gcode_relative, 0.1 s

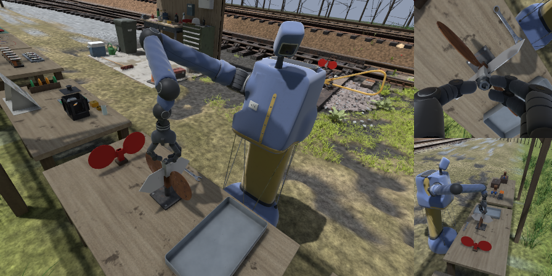R 726 -158 258, 0 0 -100, -73 69 0, 22, tips 0 -23 158, 15 21 160, -15 22 160. Base. Camera 1203 503 945, -63 -54 -56, -68 73 6

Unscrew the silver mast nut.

G91 G1 X0.1 Y-0.5 Z0.4 A0.1 B-0.1 C-10.1 S22.4
